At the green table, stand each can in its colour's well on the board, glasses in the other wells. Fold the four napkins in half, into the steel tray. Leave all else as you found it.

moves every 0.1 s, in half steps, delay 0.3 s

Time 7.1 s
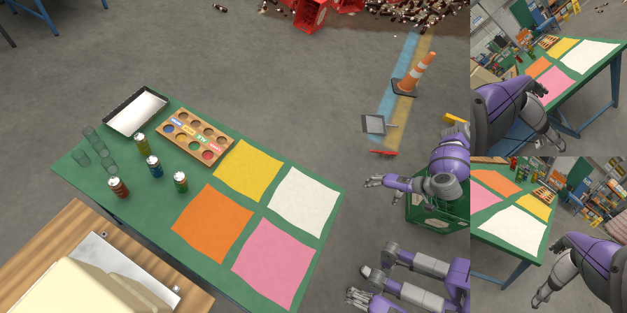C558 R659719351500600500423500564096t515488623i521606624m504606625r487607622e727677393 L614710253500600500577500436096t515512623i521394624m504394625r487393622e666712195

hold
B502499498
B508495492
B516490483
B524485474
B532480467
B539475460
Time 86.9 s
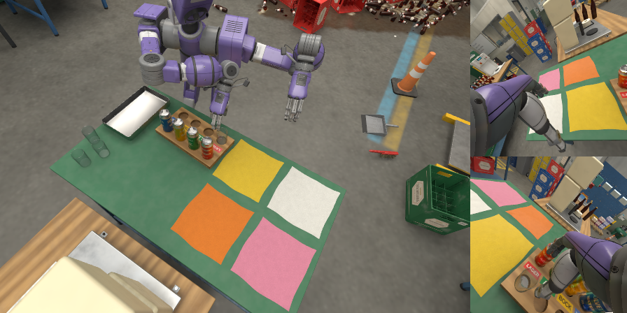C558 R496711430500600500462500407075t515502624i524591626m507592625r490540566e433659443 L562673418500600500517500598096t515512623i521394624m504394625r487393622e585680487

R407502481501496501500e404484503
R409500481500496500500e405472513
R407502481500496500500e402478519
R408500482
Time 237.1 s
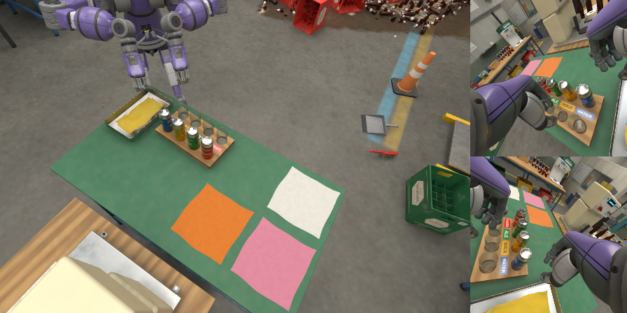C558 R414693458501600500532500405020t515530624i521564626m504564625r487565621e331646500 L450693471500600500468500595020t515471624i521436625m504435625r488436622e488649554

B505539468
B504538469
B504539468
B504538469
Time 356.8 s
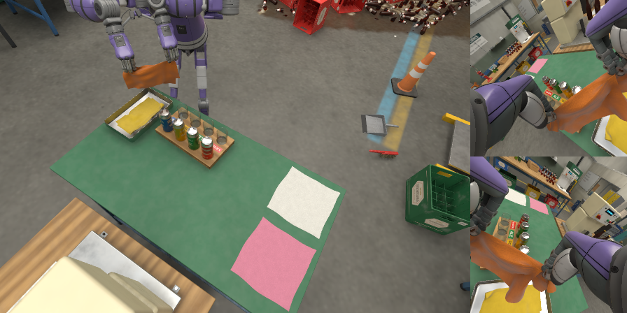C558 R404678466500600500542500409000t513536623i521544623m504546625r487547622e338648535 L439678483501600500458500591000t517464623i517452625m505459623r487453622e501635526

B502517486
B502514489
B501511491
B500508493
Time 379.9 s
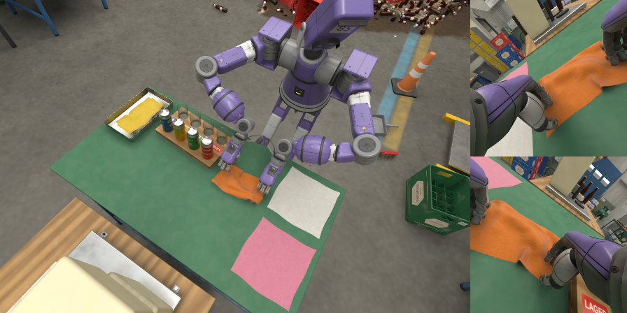C558 R511753396499600500439499421029t515525624i521569625m504569625r487569622e480678469 L548754373499600499549501587029t515475624i521431626m504431625r488431622e630680376

R500502500m500495500r500495500 Li500506500m500505500r500505500
Rt500505500i500494500m500495500r500495500 Lt501493500i500507500m500505500r500505500
Rt500505500i500495500m500495500r500495500 L500502497t501493499i500506500m500505500r500505500
Rt500506500i500495500m500495500r500495500 Lt501494499i500507499m500505500r500505500
Rt500507500i500494500m500495500r500495500 Lt500498499i500507499m500505500r500505500
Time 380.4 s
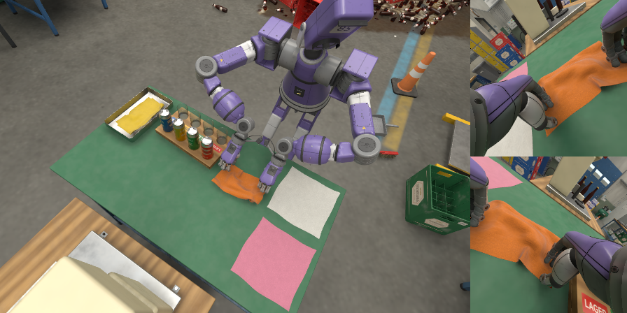C558 R511753396499600500439500421023t515526624i521564625m504564625r487564622e480678469 L548753374499600500549501587021t514473625i521437626m504436625r488436622e630680376

Rt500502499i500494500m500495500r500495500 Li500506500m500505500r500505500
Ri500494500m500495500r500494500 Lm500505500r500505500
Ri500493499m500495500r500494500 Li500505500m500505500r500505500
Ri500493499m500495500r500494500 Li500506499m500506500r500505500
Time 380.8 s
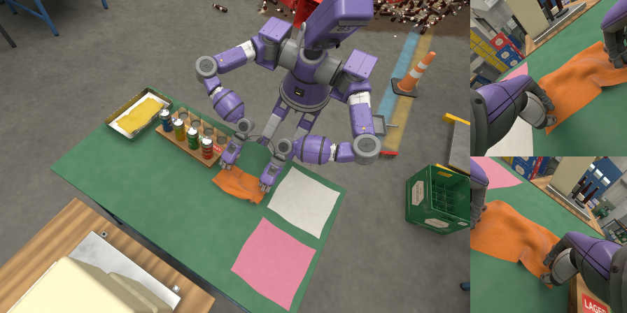C558 R511753396499600500439500421015t515528625i521558626m504557625r487558622e480678469 L548754373499600499549501587010t515469625i521446625m504442625r488442622e630680376

Ri500493499m500495500r500494500 Lm500506500r500505500
Ri500494499m500494500 Lm500506499r500505500
Rt501507499i499495498m500498499 Lt501493499i499502500m500503499
Rt502516497i499492497m501496498 Lt502485496i499505498m501504498
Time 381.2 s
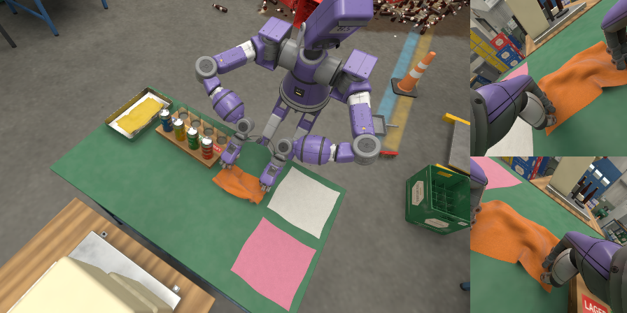C558 R510753395499600500439499421008t515529624i521552626m504552626r487551622e480678469 L548753373499600499549501587005t515469624i521451625m504448626r488449622e630680376

Rt502522493i498490495m501495496 Lt502478493i499509496m501505497
Rt502520493i499490496m501495497 Lt502480493i499511495
Rt502517494i499489495m500495498 Lm500504498
Rm500496499 Lt503483493
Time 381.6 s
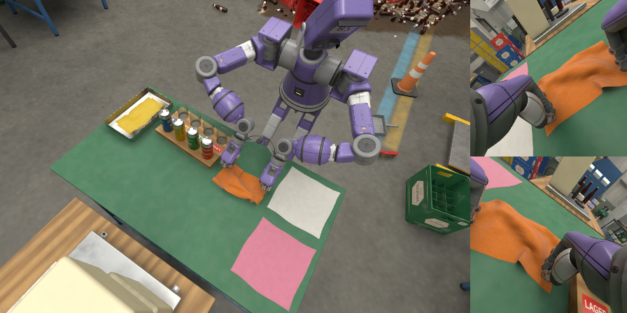C558 R511754396499600500439500421000t515536623i521546624m504548624r487547622e480678469 L548754373499600499549501587000t515463623i521454624m504453625r488453622e630680376

Rm500495498 Lm500504498
Rt503516494m501495498 Lt504482493
hold
R501496501499500499500 L500496500i501508496m501501498r500496500
R504492504 L501492501t504484494i501507496
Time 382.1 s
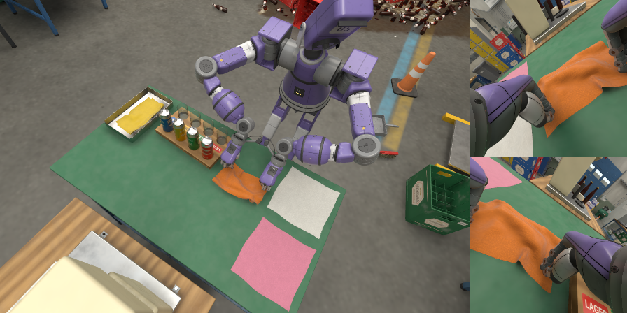C558 R511754396499600500439500421000t515541622i524545624m504545624r487547622e480678469 L548754373499600499549501587000t513461623i518454624m504454624r488453622e630680376

R506490508 L501488501t503493498i502502499m500498500r500497500
R506490508 L501490501500500497500t501502500i502499500m499498501
L500494500m499498501
R501498501 L500498500
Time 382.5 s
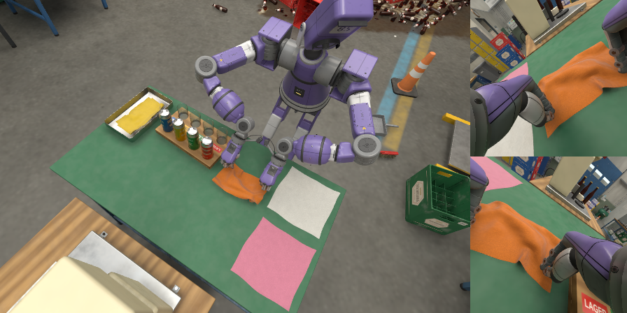C558 R511753396500600500439500421000t515541622i524545624m505545624r487547622e479678470 L548753373499600499549501587000t513460623i519452625m505453624r488450622e630680376

Lt501499500i500501500m501500500
Rt502514495i496495497m500499498r500504500 Lt502490497i499506498m501503499
Rt501508498i496498499m500501499 Lt503485494i499509496m500504498
Rt501501499i498503500m499507500r500508501 Lt502493497i500501499m500498500r500495501
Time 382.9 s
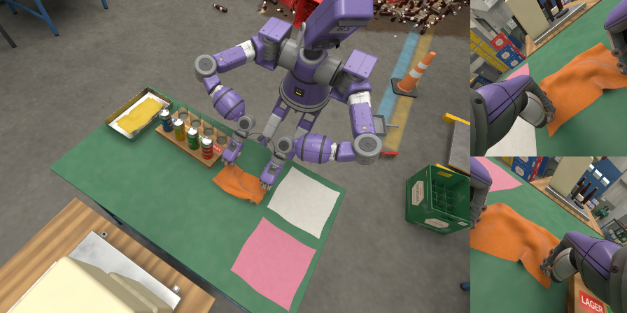C558 R512751397500600500439500421000t515541622i524545624m505545624r487547622e479677470 L548751373500600499549501587000t514462623i521451625m504450625r488449622e630679376

Rt500485501i500516502m499515502r500517501 Lt501511501i501484502m499484502r500488501
Rt500473502i501529502m499525502r500527500 Lt500527502i501472502m500471503r500476501
Rt500473502i500525501m500526501r501522499 Lt500528502i501475501m500478500r500474499
Ri499519499r501512499 Li499481499m500485499r500482499
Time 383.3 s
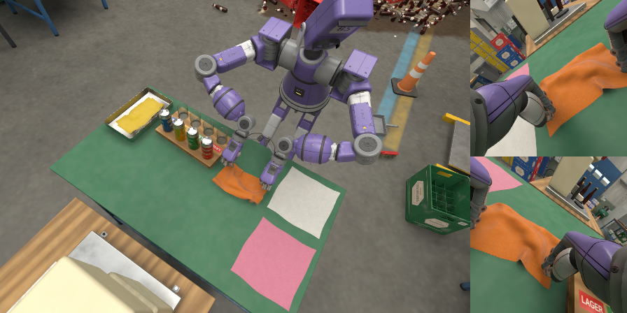C558 R512751397500600500439500421000t514541622i522550625m504550624r487554622e479677470 L548751373500600499549501587000t514459622i522450625m504450624r487447622e630679376

Rm500510499r500506499 Lm500492499
Rt501498500i499504499m500504499
Lt500501501
Lt501500501
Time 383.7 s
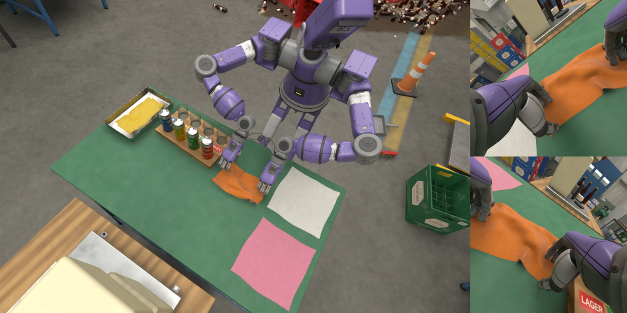C558 R512751397500600500439500421049t514514625i522578626m504578626r488578622e479677470 L548751373500600499549501587048t514486624i522422626m504424625r487420622e630679376

hold
R500504500 L500502500
R500508500 L500508500t500499500
R501510501 L500510500
R501510501 L500510500
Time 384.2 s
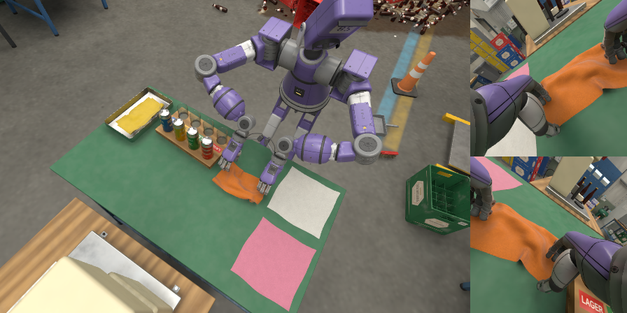C558 R512751397500600500439500421053t515513625i521580625m504580625r487580621e479677470 L548751373500600499549501587053t515487624i521419625m504420626r487419622e630679376

R500508500 L500508500
hold
hold
Rt500501500 Li500501500
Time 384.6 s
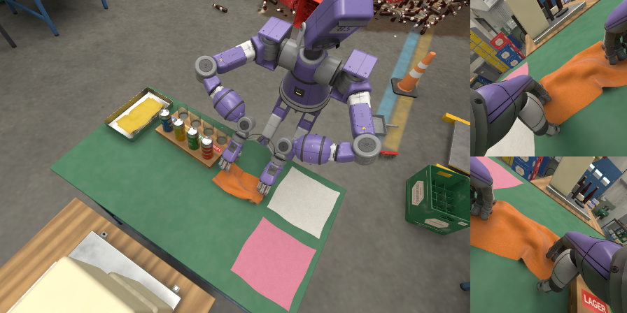C558 R512753397500600500439500421053t515513625i521580625m504580625r487580621e479678470 L548753373500600499549501587052t515487625i521419625m504420626r487419622e630680376

Ri499501500
R500502500499500501500 L500502500499500501500
R500504500 L501504501
L501506501499500501500
Lm501500499
Ri501500500
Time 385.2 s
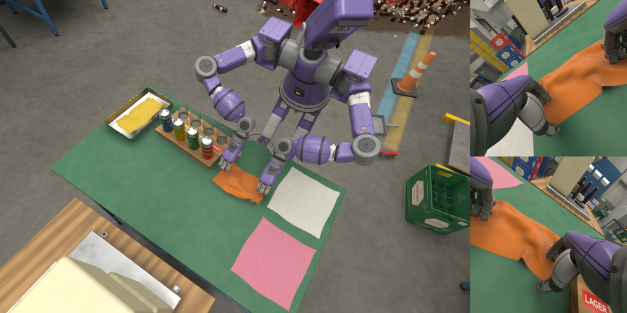C558 R512753397499600499439499421053t515513625i521580625m504580625r487580621e479679470 L548754373500600499549501587052t515487624i521420625m504420626r487419622e630680376

hold
Lt500501500
Lm499500501
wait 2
Rt500502499
Li500506500m500506500r500507500
Li501505501m500505501r499507500
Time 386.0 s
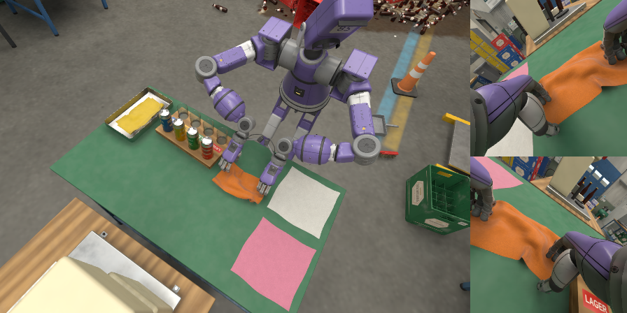C558 R512754397499600499439499421053t515513624i521581625m504580625r487580621e479679470 L548754374499600498549502587052t515486624i521420625m504420626r487419622e630681376

Rt500502500 Li501505501m500505501
Li500505500m500506500r500506500
Rt500501501m501500501 Li500507500m500506500r501506500
Ri499500500 Li499507499m500507499r501506500
Li500507499m500507499r500505500
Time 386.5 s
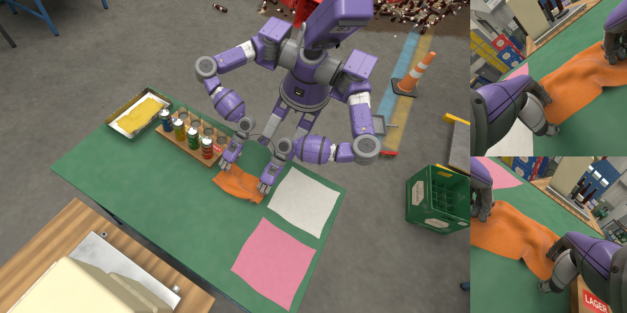C558 R512754397499600499439499421052t515514624i521580625m504580625r487580621e479679470 L548754373499600498549502587048t515487624i522425626m504424626r487426622e630681376

Lm500507499
Rm500501500 Li500503500m500506500
Ri501500500
Lm500502500
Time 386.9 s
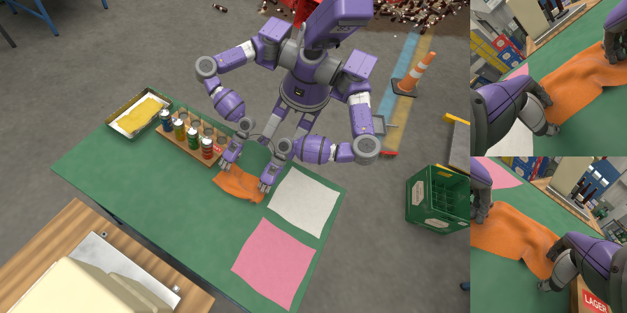C558 R512753397499600499439499421051t515514624i520580625m504580626r487580621e479679470 L548754373499600498549502587039t515487624i521434625m504431626r487433622e630681376

Rt500499500
hold
Ri500494500m500494500r500494501
Ri500496501m499495501r499495501
Ri500496501r499494501
Rt500501500i500495501m500495501r500493500
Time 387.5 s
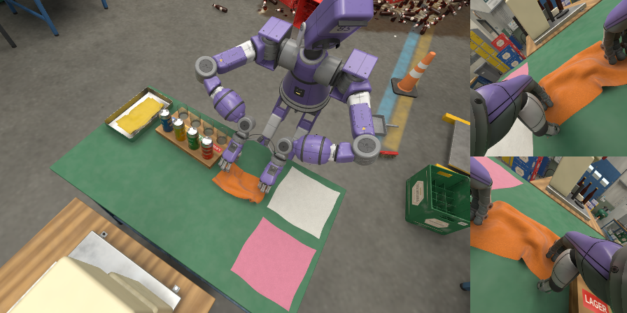C558 R512753397499600499439499421052t515514624i521580625m504580625r487580621e479679470 L548754373499600498549502587037t515487624i521436626m504435626r487434622e630681376

R500506503500500500500i500494500m500494500r501493500
Ri500493500m500494500r501493499
Ri500492499m500493499r500495499
hold
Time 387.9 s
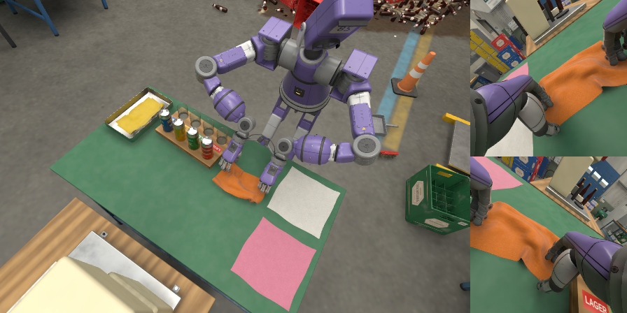C558 R512753397499600498439498421047t515513624i521574626m504577626r487572622e479679470 L548754373499600498549502587037t515487624i521436626m504435626r487434622e630681376

Rm500493499
Rm500494500
Rt500499500m500494499
Rm500493499
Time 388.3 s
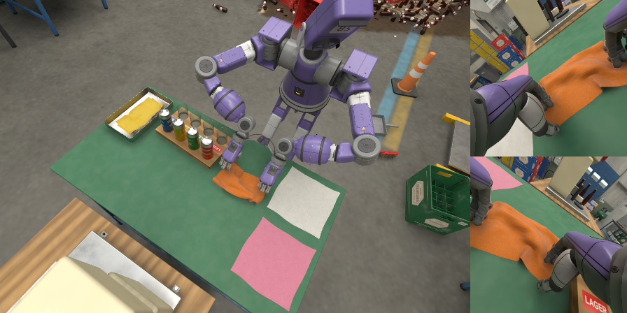C558 R512753397499600498439498420040t515514624i521566626m504573626r487566621e479679470 L548754373499600498549502587037t515487624i521436626m504435626r487434622e630681376

hold
hold
hold
hold
Rt500507500i500495500m500496500r500496500
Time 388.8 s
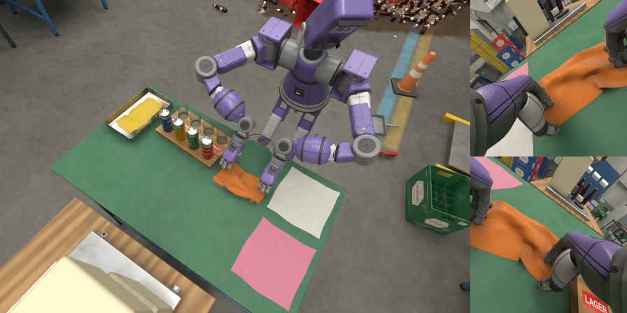C558 R512753397499600498439498420036t515515624i521565625m504566625r487566621e479679470 L548754373499600498549502587037t515487624i521436626m504435626r487434622e630681376

Rm500495500r500495500
R499502501i500494500
Rt500507500i500492499m500495500r500495500
R501504501t500506500i500498499m500495500r500495500
Rt500506500m500495500r500495500
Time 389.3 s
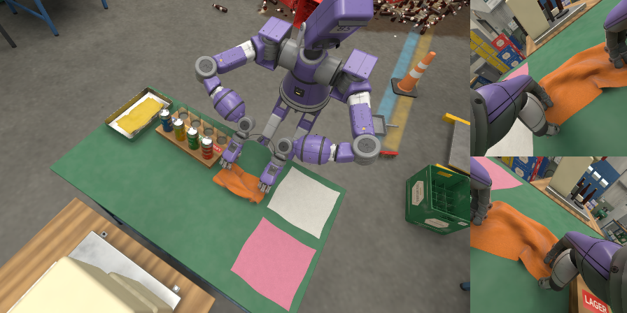C558 R512753397499600498439498421028t515520624i521564626m504561625r487562621e479679470 L548754373499600498549502587037t515487624i521436626m504435626r487434622e630681376

R501502501t500506500m500495500r500495500
Rt500506500m500495500r500495500
Rt500507500m500495500r500495500
Rt500508500m500495500r501495500
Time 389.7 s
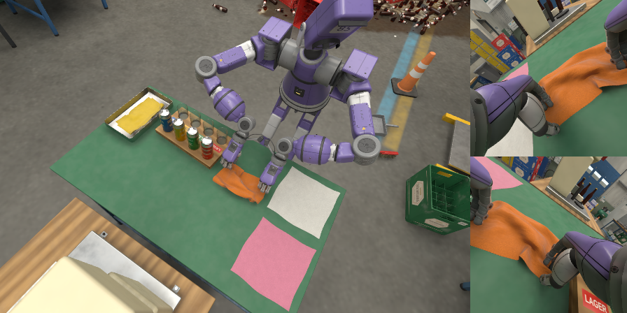C558 R512753397499600499439498421018t515525624i521561625m504555625r487556622e479679470 L548754373499600498549502587036t515486624i521436626m504435626r487434622e630681376

Rt500509499m500495500r501495500
R497502497t500510499r500496500
Rt500509499
R499500499t500508499
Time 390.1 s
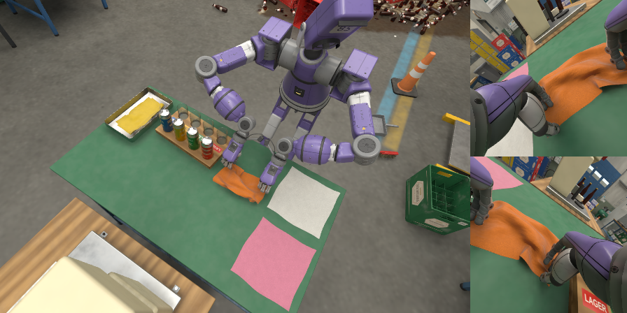C558 R512753397499600499439499420012t515529625i521561625m504550626r487550622e479679470 L548754373499600498549502587036t515486624i521436626m504435626r487434622e630681376

Rt500508499
R500502500t500507499
Rt500507499
Rt500506499i499499500m501497499r500501500
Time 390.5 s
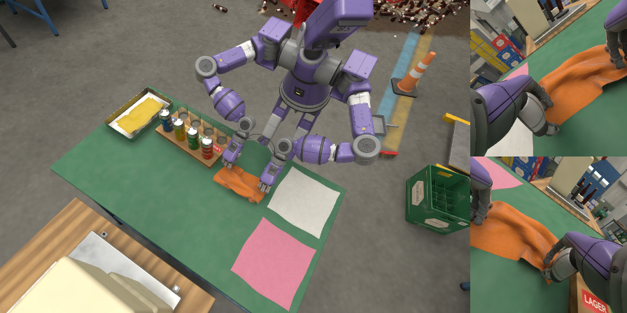C558 R512753397499600499439498421003t515536625i521561625m503548626r487547622e479679470 L548754373499600498549502587036t515487624i521436626m504435626r487434622e630681376

Rt501513496i499494499m501495498
Rt502521492i499490497m501493496
Rt502525490i500489496m501491495
Rr500499500
Rt502523490
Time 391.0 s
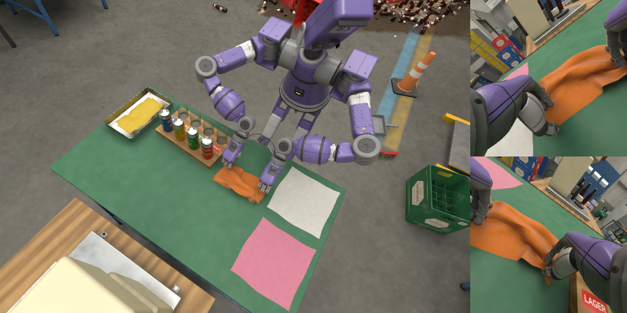C558 R512753397499600499439498421001t515538625i521560625m504549626r487548622e479679470 L548754373499600498549502587036t515487624i521436626m504435626r487434622e630681376

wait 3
L500500497501500499500t500494500i500489500m500489500r500490500
L499494496t500499500i500484500m500480499r501488500
L499492496t500503500i500482499m501476498r500483499
Lt500506500i500489499m500489499
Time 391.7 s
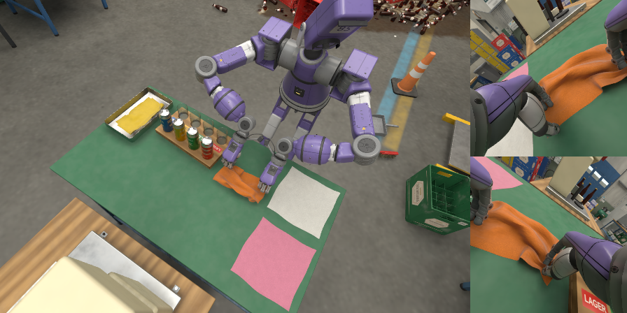C558 R512753397499600499439498421000t516541625i521557624m503550626r487547622e479679470 L548754373499600498549502587036t515487624i521436626m504435626r487434622e630681376

Li500495500m500499500
Lr500498500
L499504499
L499506499i500501500
